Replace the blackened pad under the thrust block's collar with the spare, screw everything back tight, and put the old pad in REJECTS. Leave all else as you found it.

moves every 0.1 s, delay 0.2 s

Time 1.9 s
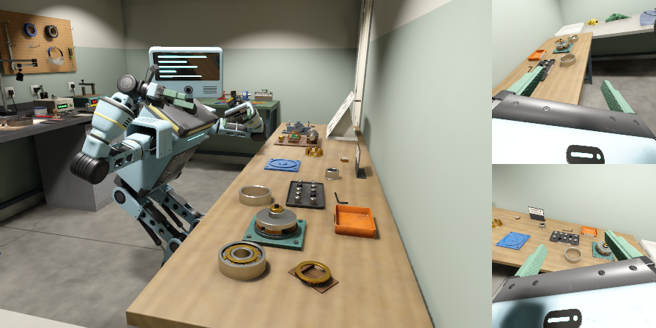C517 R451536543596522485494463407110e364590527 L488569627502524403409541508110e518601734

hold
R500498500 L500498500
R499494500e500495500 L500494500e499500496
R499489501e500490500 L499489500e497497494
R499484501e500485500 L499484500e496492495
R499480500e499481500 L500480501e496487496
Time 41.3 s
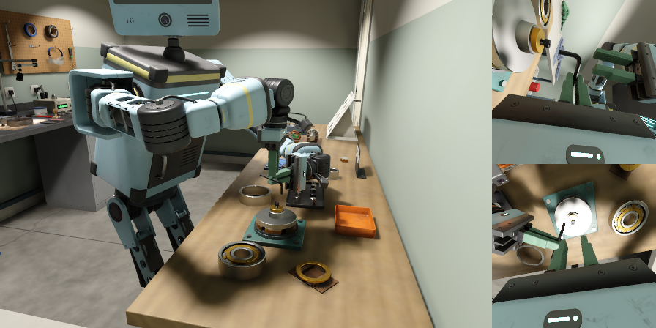C517 R517577466499600499472499404026e456534423 L517582481421500439500400499006e532580589

R506533498500499499500e500512501 L513493552
R506535498 L511493551
R504531499 L510493547
R502524500 L507495535
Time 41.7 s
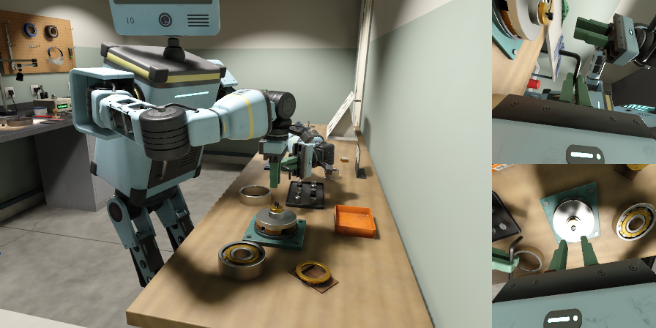C517 R519587465500600499473499404026e456538423 L523579500421500438500400499006e532579603

R501518500 L505497523
R501511500 L502498511
R500507500
R500503500
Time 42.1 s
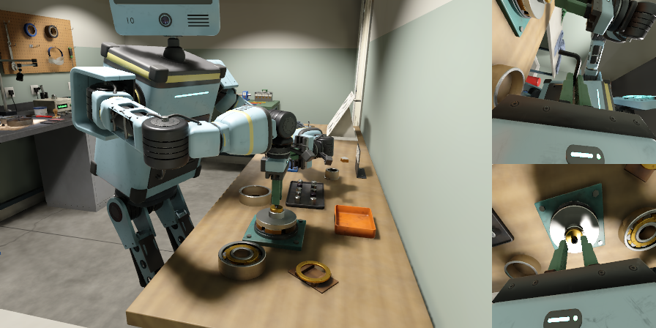C517 R520598465500600499473499404026e455543424 L526577516421500439500400499006e531576617

hold
hold
R500500500500500500474
hold
hold
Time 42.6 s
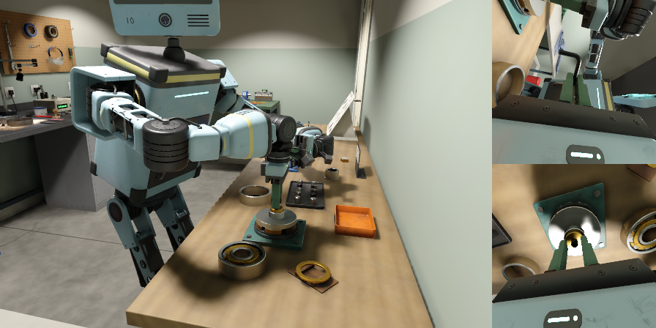C517 R520600465500600499473499404026e455544424 L526577517421500439500400499006e531576617

hold
hold
hold
hold
hold
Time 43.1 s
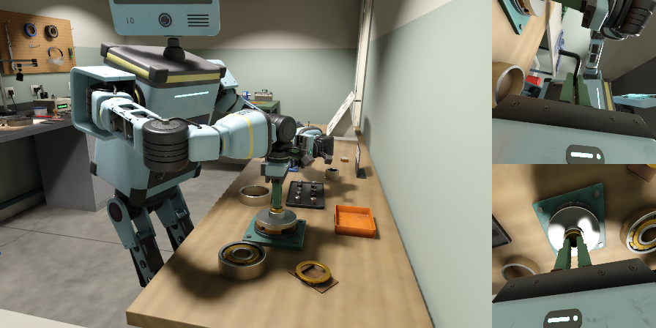C517 R520600465500600499473499404012e455544424 L526577517421500439500400499006e531576617

R500499501500477500500
R500499501500454500500
R500499500500446500500
R500499500500445500500
R500498500500444500500
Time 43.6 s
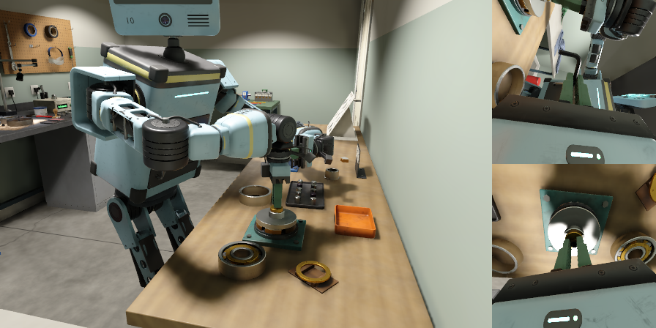C517 R520600465500600499526499403012e455543424 L526577517421500439500400499006e531576617

R500498500500445500500
R500499500500445500500
R500500500500445500500
R500499500499445500500
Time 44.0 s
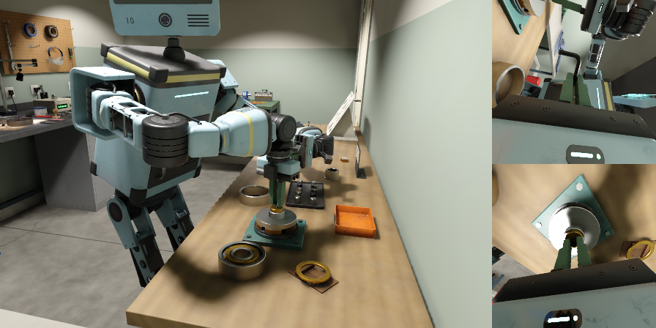C517 R520599465500600500588500453012e455541424 L526577517421500439500400499006e531576617

R500499500499449500500
R500497500500467500500
R500495500
R499489499500499500500
